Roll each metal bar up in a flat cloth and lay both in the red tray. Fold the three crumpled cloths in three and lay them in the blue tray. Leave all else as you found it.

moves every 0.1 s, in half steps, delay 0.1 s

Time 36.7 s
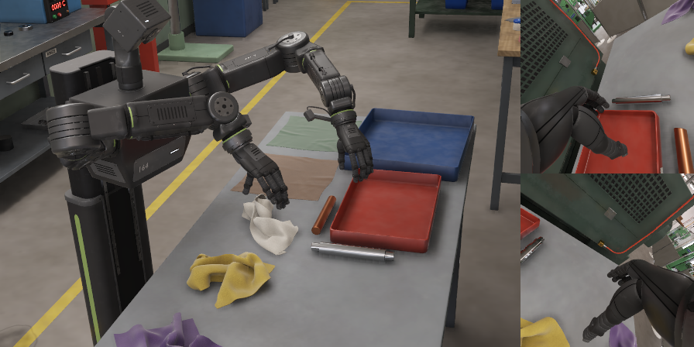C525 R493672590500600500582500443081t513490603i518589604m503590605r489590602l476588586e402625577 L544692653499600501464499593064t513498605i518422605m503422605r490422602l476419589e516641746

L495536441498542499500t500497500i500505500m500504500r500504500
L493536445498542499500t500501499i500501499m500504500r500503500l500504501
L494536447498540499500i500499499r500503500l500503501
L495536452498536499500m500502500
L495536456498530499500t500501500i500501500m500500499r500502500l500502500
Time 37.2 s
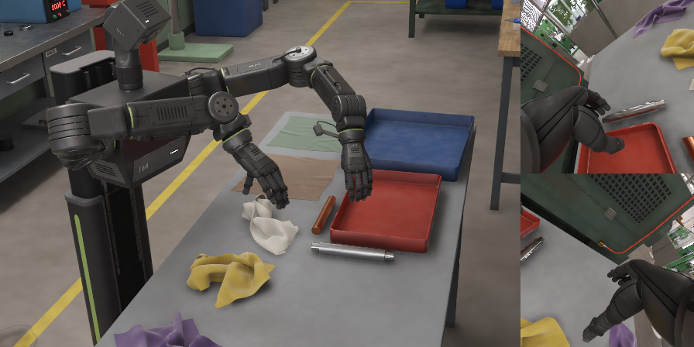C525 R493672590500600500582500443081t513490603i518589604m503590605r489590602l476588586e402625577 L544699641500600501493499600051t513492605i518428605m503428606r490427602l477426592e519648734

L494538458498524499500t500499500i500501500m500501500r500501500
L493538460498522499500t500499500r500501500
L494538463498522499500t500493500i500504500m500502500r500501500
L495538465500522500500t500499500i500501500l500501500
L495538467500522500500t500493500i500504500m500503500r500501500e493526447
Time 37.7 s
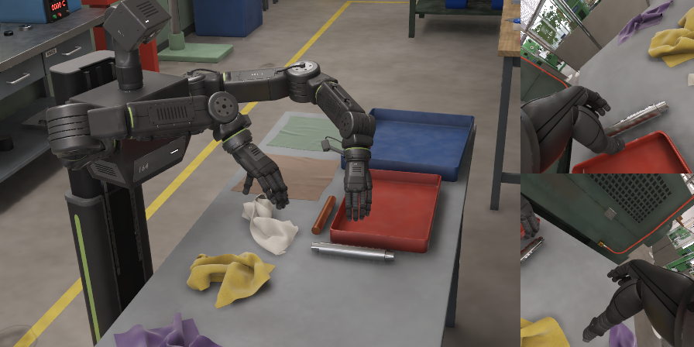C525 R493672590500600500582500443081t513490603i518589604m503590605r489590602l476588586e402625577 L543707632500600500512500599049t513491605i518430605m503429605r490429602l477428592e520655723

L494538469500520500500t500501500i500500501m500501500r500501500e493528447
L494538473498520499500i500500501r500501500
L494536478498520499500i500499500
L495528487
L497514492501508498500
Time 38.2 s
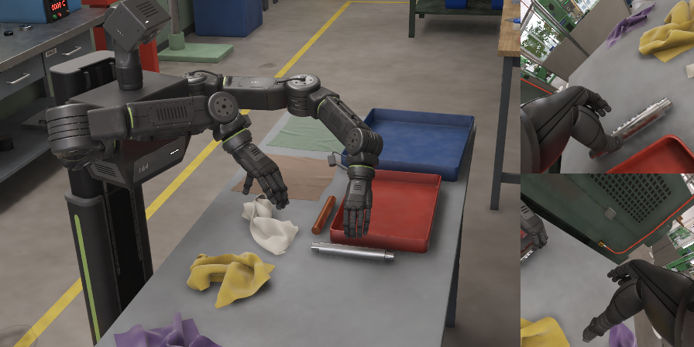C525 R493672590500600500582500443081t513490603i518589604m503590605r489590602l476588586e402625577 L543715626499600500527500596045t513489605i518432606m504431605r490430602l477429592e519661713

L498504499
hold
hold
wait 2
L497496503
hold
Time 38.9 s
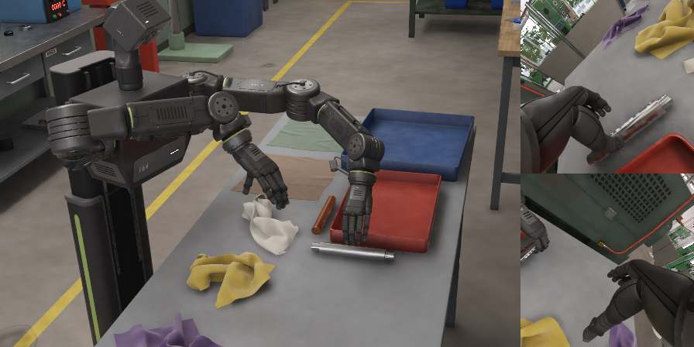C525 R493672590500600500582500443081t513490603i518589604m503590605r489590602l476588586e402625577 L543717625500600500531500595046t513489605i518432605m504431605r490430602l477429592e519663711

hold
hold
L499510502m500501500r500501500l500501500
L499524502m499500500
L499534502i500501500m500501500
L499536502i500501500r500501500l500501500
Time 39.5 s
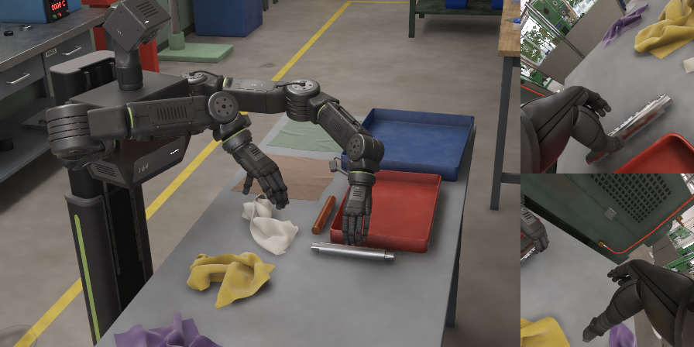C525 R493672590500600500582500443081t513490603i518589604m503590605r489590602l476588586e402625577 L542718625500600500531500595046t513489605i518432605m503431605r490431602l477430592e518663711

L499536502t500494500i500503500m500502500
L498536504t500498500i500501500r500502500l500501500
L498536504t500491499i500504500m500502500r500501500
L498534504t500501500i500500499m500501500
L498526504t500502500i500499500
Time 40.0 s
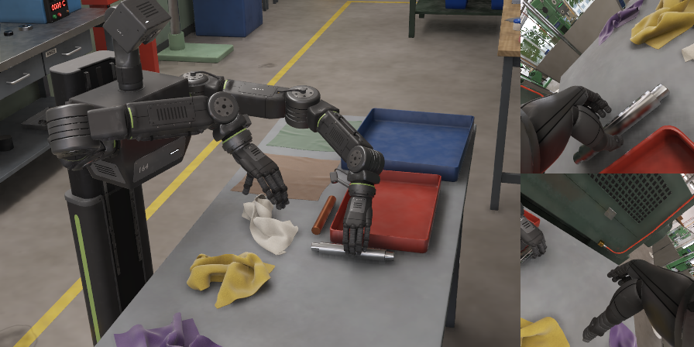C525 R493672590500600500582500443081t513490603i518589604m503590605r489590602l476588586e402625577 L543726625500600500531500595040t513486605i518434605m503433605r490433602l477431592e518668710

Li500498500
hold
L497500501
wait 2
Lt500495500i500505500m500505500r500505500l500504500
hold
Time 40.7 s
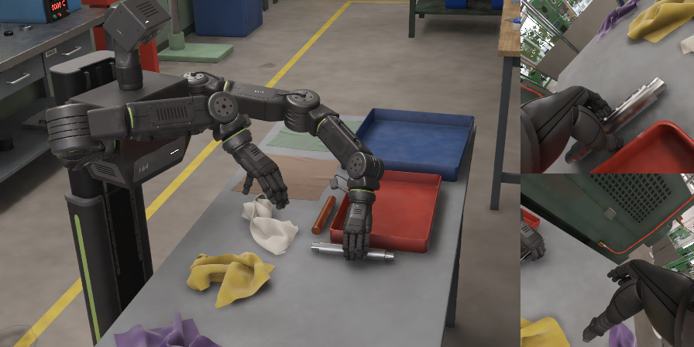C525 R493672590500600500582500443081t513490603i518589604m503590605r489590602l476588586e402625577 L543730625500600500531500595042t513488605i518433605m503434605r490433602l477431592e518670710

Lt500495500i500505500m500505500r500505500l500504500
Lt500496500i500505500m500505500r500505500l500504500
Lt500496500i500505500m500505500r500505500l500504500
Lt500496500i500505500m500505500r500505500l500504500
Lt500496500i500505500m500505500r500505500l500505500
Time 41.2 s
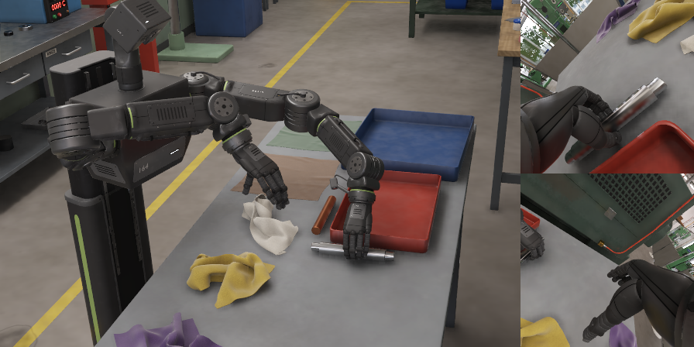C525 R493672590500600500582500443081t513490603i518589604m503590605r489590602l476588586e402625577 L543730625500600500531500595028t513481605i518441605m503441605r490440602l477437592e518670710

Lt500501500i500505500m500500499r500505500l500505500
Lt500491498i500504499m500502499r500502500l500507500
Lt502474491i499512496m500506497r500504499
Lt505460481i499519492m501511496r500506498
Lt505459478i499521491m501512495r500507498
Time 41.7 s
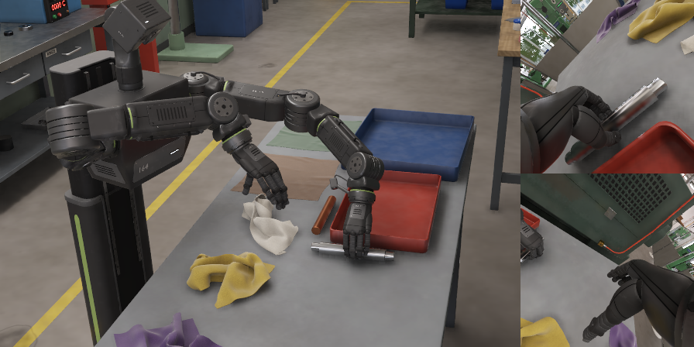C525 R493672589500600500582500443081t513490603i518589604m503590605r489590602l476588586e402625577 L543730625500600500531500595024t513479604i518444605m503443605r490443603l476446592e518670710

Li500522491m501513496l501503499
hold
hold
Lt505460478m500513495l500502500
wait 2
L497486503
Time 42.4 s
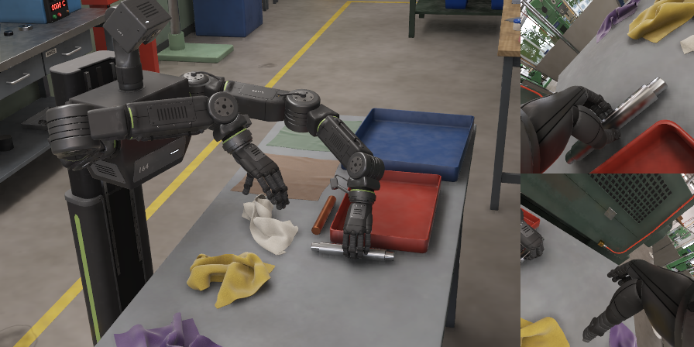C525 R493672590500600500582500443081t513490603i518589604m503590605r489590602l476588586e402625577 L543730625500600500531500595021t513478604i520445605m504444605r489444603l477447592e518670710

L497472503e502482496
L497460501e502478501
L497450501i496523490r501507497e503472499
L497444501
L497444501
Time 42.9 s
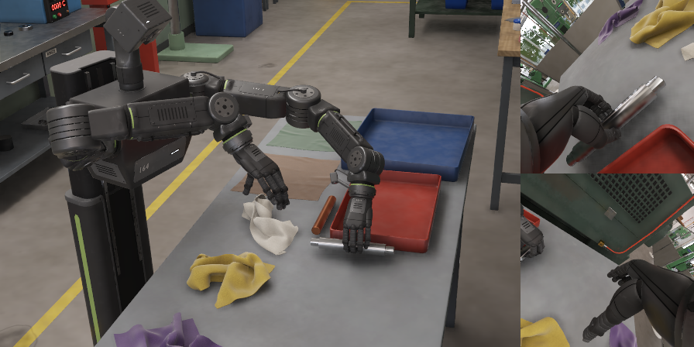C525 R493672590500600500582500443081t513490603i518589604m503590605r489590602l476588586e402625577 L543725625500600500531500595021t514478604i519444605m504444605r489445602l477448592e518667711

L497448501
L497452501r501504499
L497452501
L497454503
L497466503
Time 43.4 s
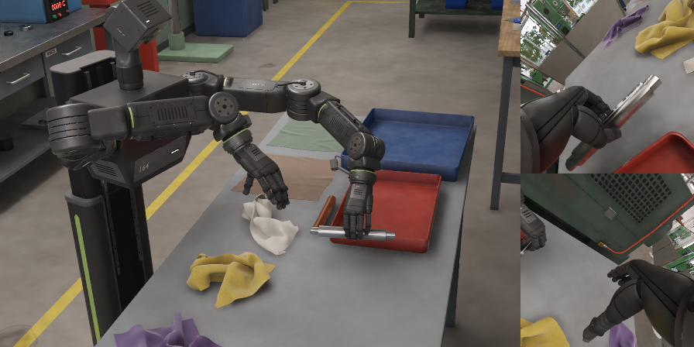C525 R493672589500600500582500443081t513490603i518589604m503590605r489590602l476588586e401625577 L543716625500600500531500595021t515478604i517444605m503445605r490445602l477449592e519663712

Lt502460478
hold
hold
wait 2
Lt501460479
L495492502
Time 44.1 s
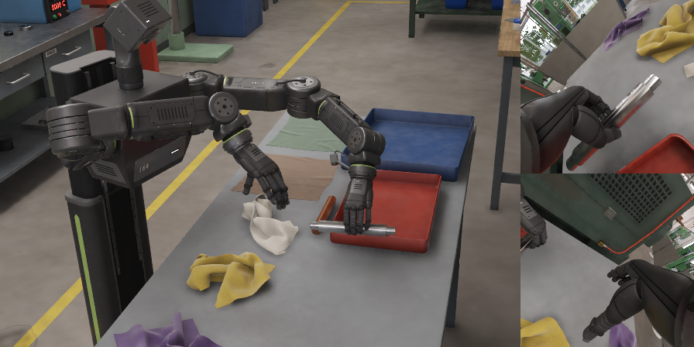C525 R493672590500600500582500443081t513490603i518589604m503590605r489590602l476588586e401625577 L543713625500600500531500595021t515478604i517444605m503444605r490445602l477449592e519661712

hold
hold
hold
L495480515500490500500
L494466528500478500500
L493456541498470499500e510458559
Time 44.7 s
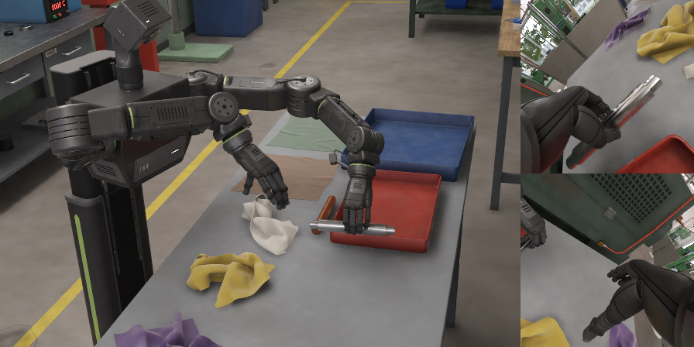C525 R493672589500600500582500443081t513490603i518589604m503590605r489590602l476588586e401625577 L543713626500600501528499596021t514478604i517444605m503444605r490445602l477449592e519661713

L492454544498468499500
L491458546500468500500
L491462546499466502500
L493468547500466500500
L492472549500466500500t501460479
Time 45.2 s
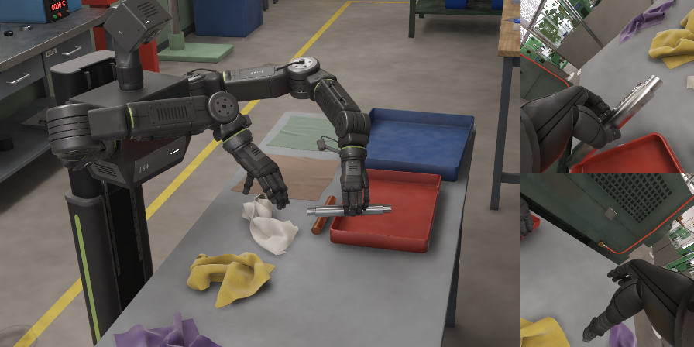C525 R493672590500600500582500443081t513490603i518589604m503590605r489590602l476588586e401625577 L542706635500600500505500600021t514478604i517444605m503444605r490445602l477449592e520652726

L491478551500466500500
L491480551500466500500
L491484551500466500500e490470548
L490486552500466500500e489472545
L490488552500466500500e487472545
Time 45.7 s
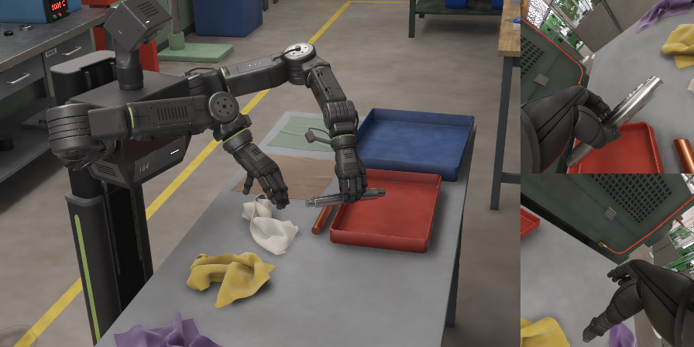C525 R493672590500600500582500443081t513490603i518589604m503590605r489590602l476588586e402625577 L540703645500600500481500598021t513478604i517444605m503444605r490445602l477449592e519646738

L490488554500464500500
L490488554500464500500
L489488556502464501500
L489488556502466501500
L488488558500466500500
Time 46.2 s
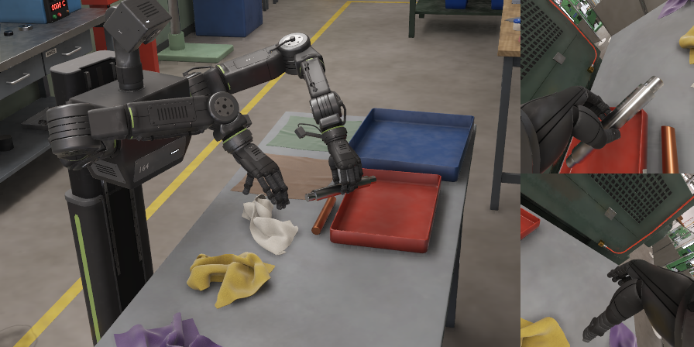C525 R493672590500600500582500443081t513490603i518589604m503590605r489590602l476588586e402625577 L539702656500600500457500590021t513478604i517444605m503444605r490445602l477449592e516642749

L490490559500464500500
L489490561500464500500
L489490561502464501500
L488492562502466501500
L488492562502466501500
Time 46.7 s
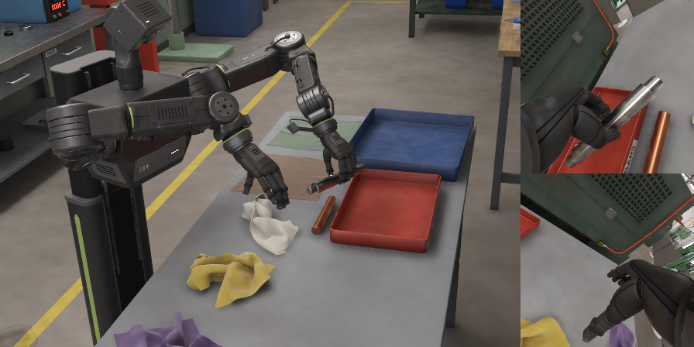C525 R493672590500600500582500443081t513490603i518589604m503590605r489590602l476588586e402625577 L537701668500600500436500577021t513478604i517444605m503444605r490444602l477449592e512643759

L487492560500466500500
L490492544500476500500
hold
hold
hold
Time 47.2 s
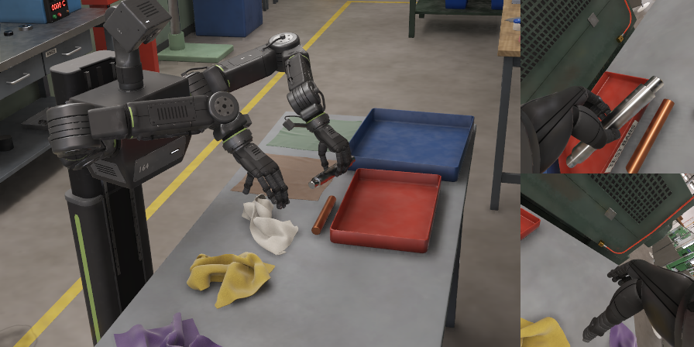C525 R493672590500600500582500443081t513490603i518589604m503590605r489590602l476588586e402625577 L536701677500600499423501564021t513478604i517444605m503444605r490444602l477449592e509646767

hold
hold
B499502501
B495507503
B490515507
B485523511
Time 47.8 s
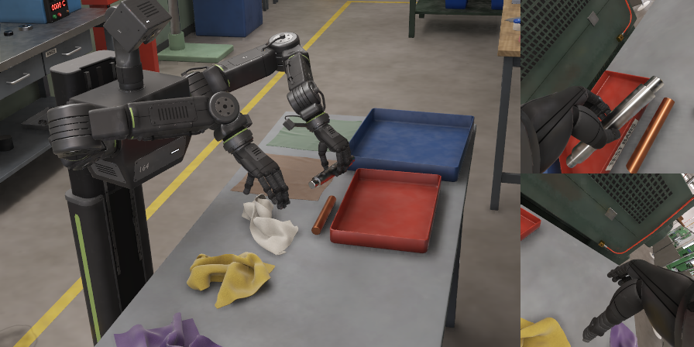C525 R494673591500600500582500443081t513490603i518589604m503590605r489590602l476588586e402625579 L536701678500600500423500564021t513478604i517444605m503444605r490444602l477449592e509646769

B480530514
B476536517
L498494506 B472542520
Lt501461479l501501500 B468548523
B464552525
